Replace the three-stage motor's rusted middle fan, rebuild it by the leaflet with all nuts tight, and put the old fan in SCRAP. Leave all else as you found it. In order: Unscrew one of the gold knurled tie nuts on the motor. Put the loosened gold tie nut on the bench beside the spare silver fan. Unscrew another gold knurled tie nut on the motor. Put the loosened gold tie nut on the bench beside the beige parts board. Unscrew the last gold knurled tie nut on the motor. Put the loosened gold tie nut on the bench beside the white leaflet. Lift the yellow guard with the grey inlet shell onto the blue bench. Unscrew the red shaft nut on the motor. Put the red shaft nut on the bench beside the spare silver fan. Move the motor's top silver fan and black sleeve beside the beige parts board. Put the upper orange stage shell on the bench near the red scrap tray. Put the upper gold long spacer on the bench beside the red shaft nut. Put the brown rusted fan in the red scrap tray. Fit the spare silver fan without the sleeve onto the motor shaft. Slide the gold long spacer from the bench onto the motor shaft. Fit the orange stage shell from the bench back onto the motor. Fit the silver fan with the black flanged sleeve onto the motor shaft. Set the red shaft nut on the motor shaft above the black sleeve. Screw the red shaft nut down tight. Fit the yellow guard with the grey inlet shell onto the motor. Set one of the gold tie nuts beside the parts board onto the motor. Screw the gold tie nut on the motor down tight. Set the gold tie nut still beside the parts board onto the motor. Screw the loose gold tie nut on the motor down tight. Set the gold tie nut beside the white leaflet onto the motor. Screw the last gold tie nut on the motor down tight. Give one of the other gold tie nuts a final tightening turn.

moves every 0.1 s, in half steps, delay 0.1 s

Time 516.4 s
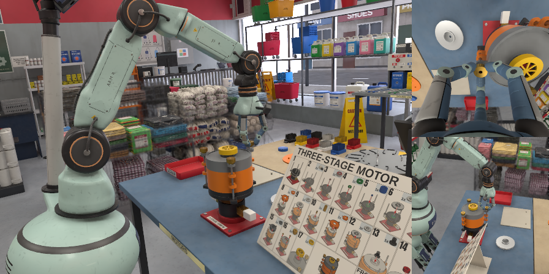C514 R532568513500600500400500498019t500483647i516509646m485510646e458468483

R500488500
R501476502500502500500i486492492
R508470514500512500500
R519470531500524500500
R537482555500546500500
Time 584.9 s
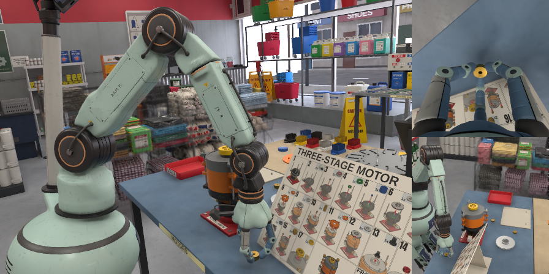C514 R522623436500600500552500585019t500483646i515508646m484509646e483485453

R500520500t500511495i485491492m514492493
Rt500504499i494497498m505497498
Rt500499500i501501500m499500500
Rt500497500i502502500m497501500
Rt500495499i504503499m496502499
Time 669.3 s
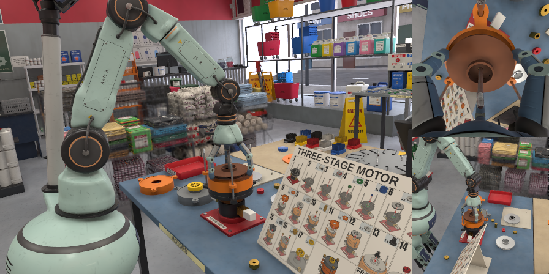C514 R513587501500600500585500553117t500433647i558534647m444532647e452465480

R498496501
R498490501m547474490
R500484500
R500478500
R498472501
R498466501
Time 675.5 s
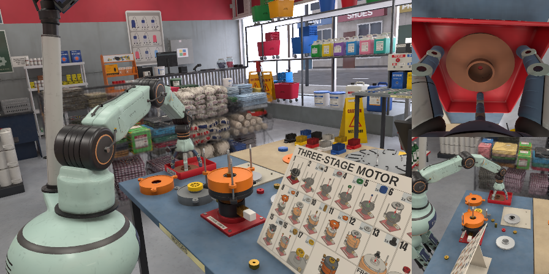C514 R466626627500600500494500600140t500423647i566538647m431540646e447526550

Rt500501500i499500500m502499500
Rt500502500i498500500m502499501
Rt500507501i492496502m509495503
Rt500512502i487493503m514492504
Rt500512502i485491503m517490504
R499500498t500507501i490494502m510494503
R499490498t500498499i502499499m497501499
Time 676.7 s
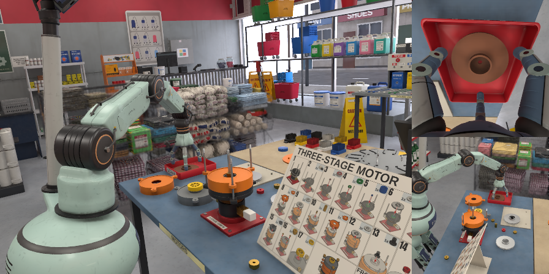C514 R466618627500600500494500600131t500428647i563536647m435538647e447521549

R543480454m498501500
R563484437i504502499m499501499
R570488427
R574490423
R576492422m499500500
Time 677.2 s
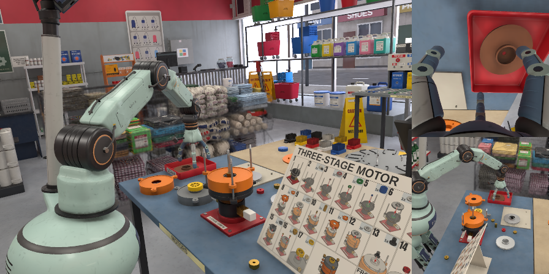C514 R481612611500600500494499600138t500422647i567538647m434539647e455506538

R576494422m499500500
R574496423
R576496422
R574496423
R574496423
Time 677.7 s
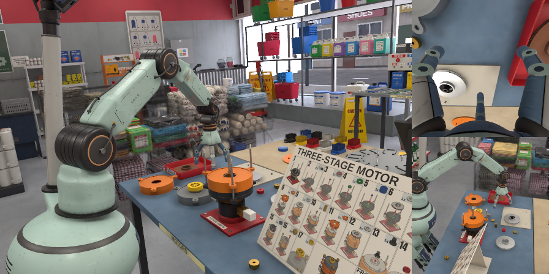C514 R500611592500600500494500600139t500422647i567539646m433539647e463500529

R574498423
R576498422
R574498423
R576498422
R574498423
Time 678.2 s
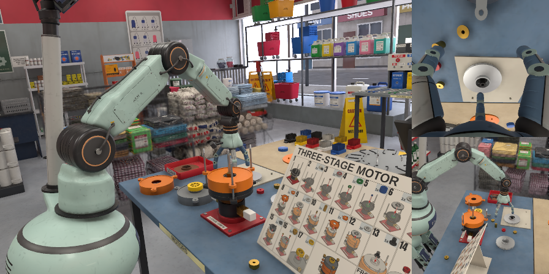C514 R521610571500600500494500600139t500422647i567539646m433539647e473497518

R574500423
R574500423
R576500424
R577500423
R576500422
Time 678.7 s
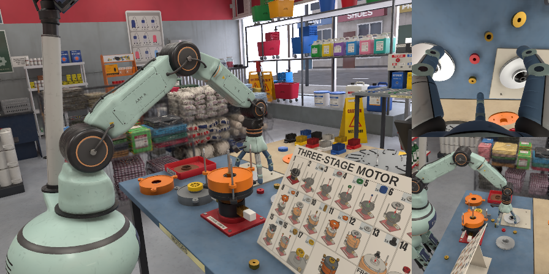C514 R544610547499600500494500600139t500422647i567539646m433539647e485500506

R574500423
R571502425
R563510437
R546522452
R525524473
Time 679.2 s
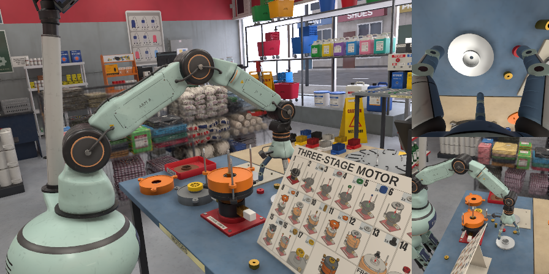C514 R562611529499600500494500600139t500422647i567539646m433539647e492506498

R510520490
R503514498
hold
hold
hold
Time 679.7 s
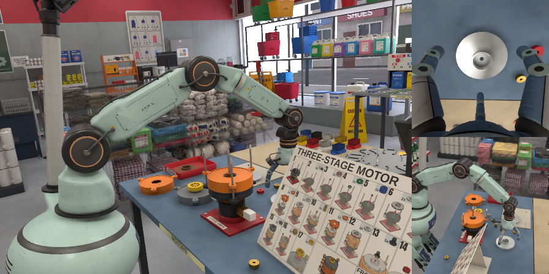C514 R565616526500600500494500600139t500422647i567539646m433539647e495510497

hold
R497512502
R495528504
R497542502
R498548501t500505500i495497500m504498500
R498540501
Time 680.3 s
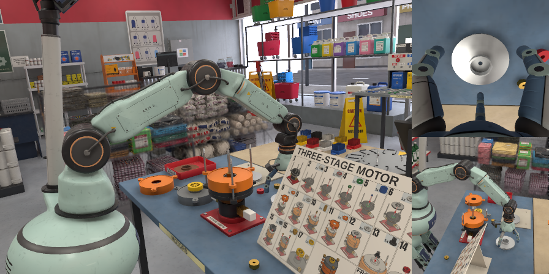C514 R565624526500600500494500600137t500424647i566538647m433538647e497514498

R497528500i495498500m504498500
R500512500t500502500i495498500m504498500
Ri495498500m504498500
Rt500502500i496497500m504498500
Rt500503499i496497500m504498500
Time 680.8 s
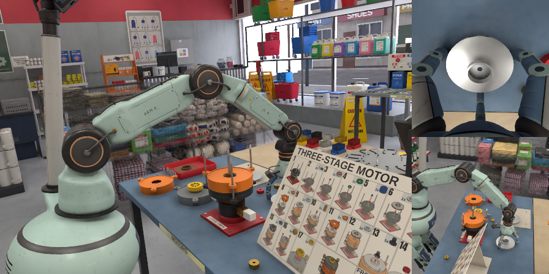C514 R564627526500600500494500600123t500429647i558534646m439535647e497516498

Rt500503499i495497500m504497500
Rt500499500i499500500m504497500
Rt500502501i496497501m504497501
Rt500508502i490494502m510495502
Rt500514502i484490501m516492502
Ri484491501m516491502
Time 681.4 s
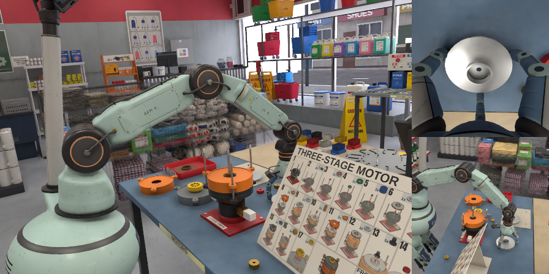C514 R564627526500600500494500600120t500430647i556532647m441534646e497516498

R500500500
R500490500
R500472500i485490501
R500446500500506500500
R499422498500512500500
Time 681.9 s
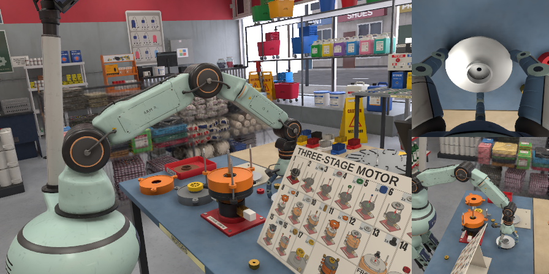C514 R564623526500600500494500600118t500431647i556532647m442533647e496512498

R496406498500520500500
R496398498500528500500
R492396496500532500500
R489398496501532502500
R485400494501532502500
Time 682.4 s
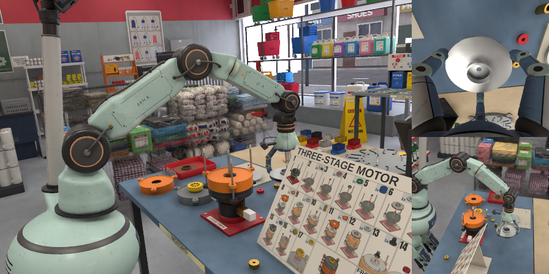C514 R563599526501600500515500599118t500431647i556532647m442533647e490500495

R483398491498532501500
R476400488498532501500
R466406486500532500500
R453414478500534500500
R440426471500534503500
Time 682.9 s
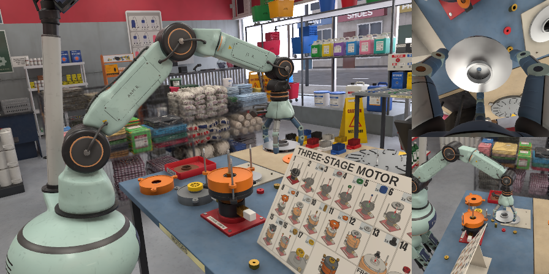C514 R557572523501600500544500590118t500431647i556532647m442533647e479486491

R426454466500532503500
R417478460498532501500
R410492458498532501500
R409498456500532500500
R409500456501530502500
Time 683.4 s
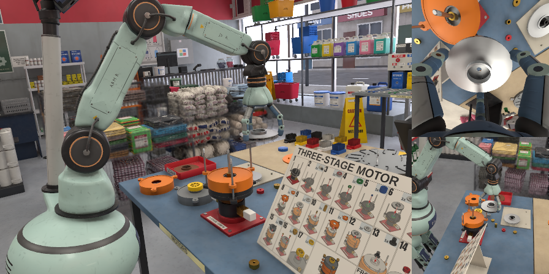C514 R537561513500600500570500571118t500431647i556532647m442533647e460469483

R412502457500528503500
R426504463498522501500
R440508471498514501500
R464512482
R481514492
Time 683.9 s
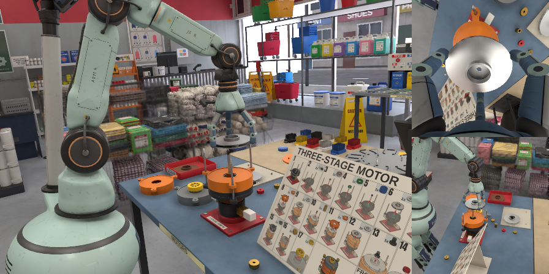C514 R515562502501600500584499553118t500431647i556532647m442533647e441461476

R496510498
R500502500
R500500500
Ri486489500
hold
R502508503
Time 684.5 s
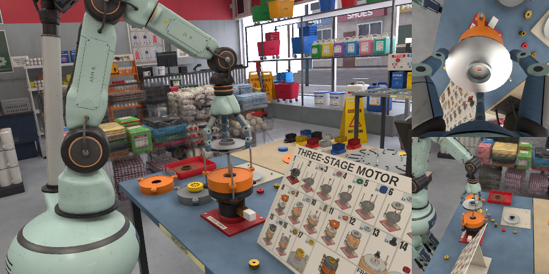C514 R513564501500600500585500553118t500431647i556532647m442533647e440460476

R504514505
R502520503
R500522500
R500532500
R500544500
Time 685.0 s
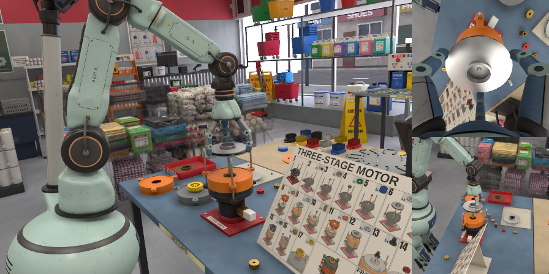C514 R513568502500600500585500553117t500431647i556531647m443533647e443461477

R500556500
R500558500i484491501m514491501
R499550498
R499536498
R499524498
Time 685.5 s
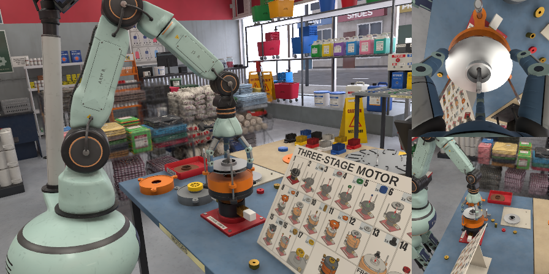C514 R513582502500600500585500553117t500431647i556532647m442533647e450464479

R500518500t500509501i489492501m510494501
R500508500t500503501i496497501m503498501
Rt500499500i501501500m499500500
Rt500497500i503502500m497502500
Rt500495500i504502500m496502500
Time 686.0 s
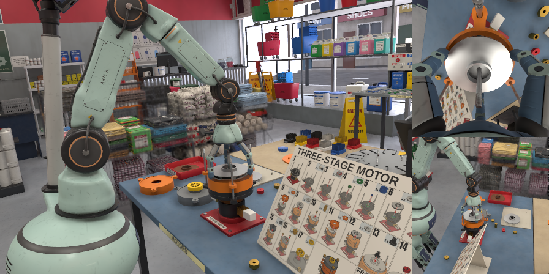C514 R513586502500600500585500553121t500429647i558533647m441534647e452465480

Rt500491499i511506500m491505500
Rt500495500i508505500m494504500
Rt500498500
Rt500501500i500501500
R500500500
hold
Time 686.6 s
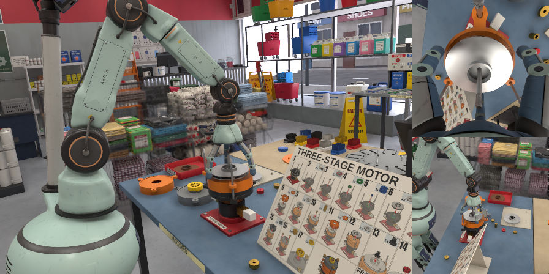C514 R513586502500600500585500553138t500423647i567539647m433539647e452465480

hold
R500488500
R500472500
R500452500
R500436500
R500430500
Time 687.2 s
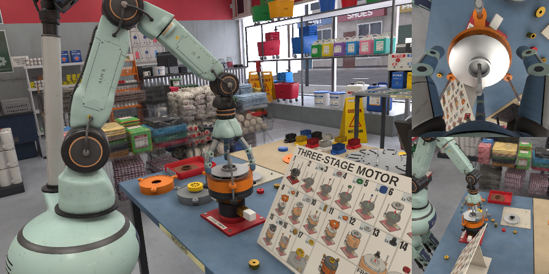C514 R513580502500600500585500553138t500423647i567539647m433539647e449463479

R500430500
R502440506
R505454516t500506500i495497500m504497500
R513472543t500512500i489494500m510494500
R519486571t500511500i490494500
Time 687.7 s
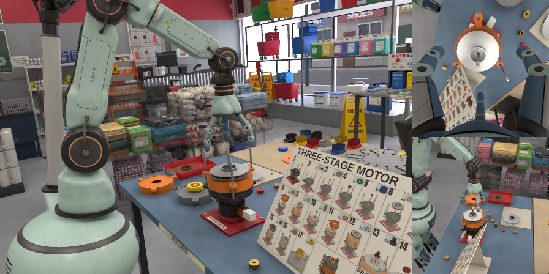C514 R514562504500600500585500553132t500426647i564537647m436537647e442461477

R525494589t500508500i490494500m509495500
R529500597t500505500i490494500m509495500
R528502599t500504500i490494500m510495500
R527500598t500505500i490494500m509495500
R523502586t500507500i490494500m509495500
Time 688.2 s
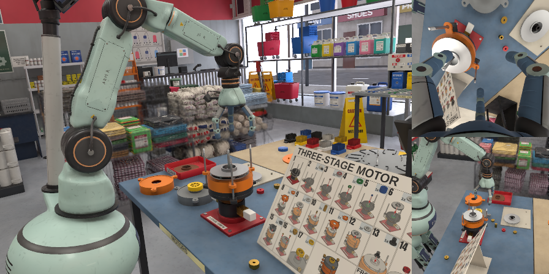C514 R520561527500600499585501553103t500438647i550529647m449530647e451465485

R518508569t500508500i490494500m510494500
R516532553t500509500i490494500m510494500
R514558542t500508500i490494500m510494500
R510582530t500508500i489494500m510494500
R505598519t500511500i489494500m511494500
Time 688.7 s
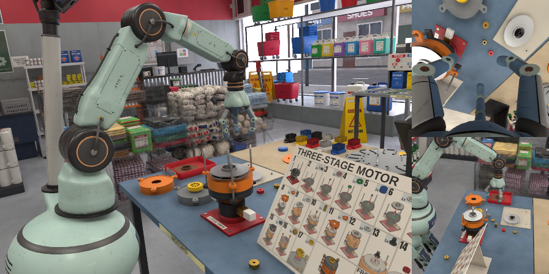C514 R525570546500600500585500553071t500450647i534519647m464521647e462475497

R502604509t500512500i489494500m511493500
R502604503t500512500i491495500m511493500
R500602500t500513500i495497500m505497500
R500600500t500513500i497498500m505497500
R500586500t500502499i497498499m504498499
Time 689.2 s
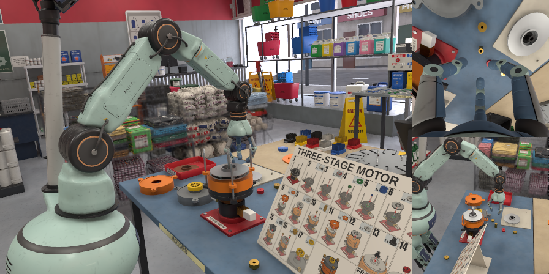C514 R526596548500600500585500553041t500466647i522512647m477513647e470483503

R500568500t500504498i492495497m509495497
R499546498t500503499i498499499m503498499
R499528498t500508498i494497497m506497497
R500512500t500510497i492495496m508495496
R500504500t500502501i504502501m496502501
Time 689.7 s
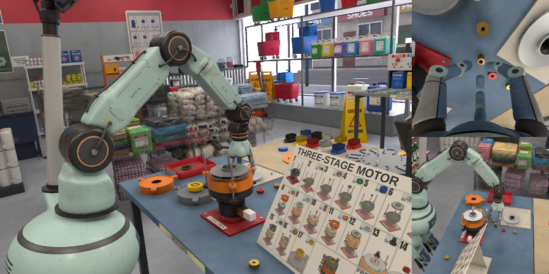C514 R526613548500600500585500553025t500476645i516509645m484509645e475491507

Rt500499501i502501501m499501501
Rt500496503i508505504m493505504
Rt500498501m496503502
hold
hold
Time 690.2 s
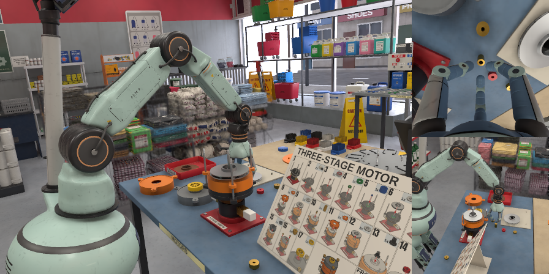C514 R526613548500600500585500553029t500477647i519511647m481511647e476491508

R500510500m499500500
R501522502
R501532502
R501536502t500505500i495497500m505497500
R500532500
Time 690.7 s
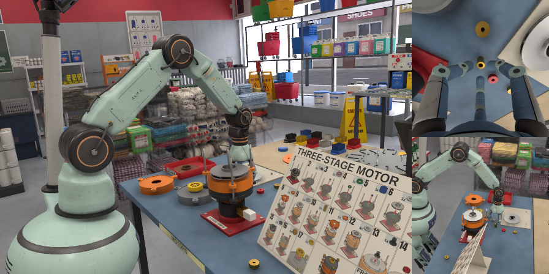C514 R526617548500600500585500553030t500477646i520512647m480511647e477493509

R500520500t500505500i495497500
R500510500t500505500i495497500m505497500
Rt500505500i495497500m505497500
Rt500505500i495497500m505497500
Rt500501500i498499499m502499499
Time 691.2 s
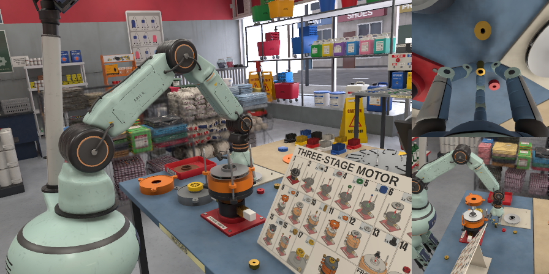C514 R526622548500600500585500553015t500484647i513508648m487508647e479496510

Rt500504498i494496496m506497496
Rt500506496i490494494m509495494
Ri491495495
hold
Rm508496496
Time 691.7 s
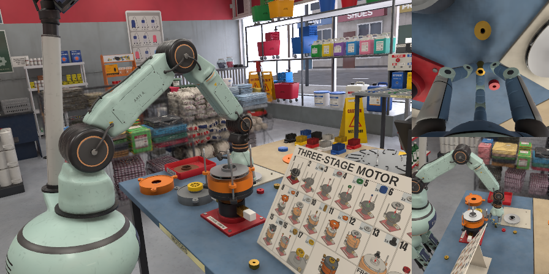C514 R526622548500600500585500553013t500485646i513507647m488507646e479496510

hold
R500496500
R500486500
R500474500
R500450500
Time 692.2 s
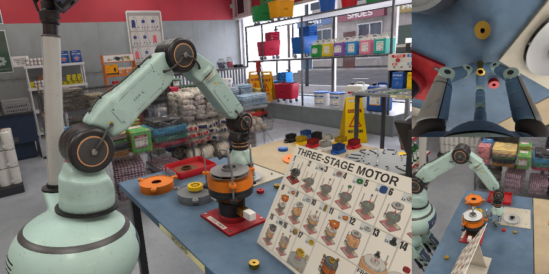C514 R526620548500600500585500553013t500485646i513507647m488507646e478496510

R499426498
R499408496
R497400492
R497400490
R496398485
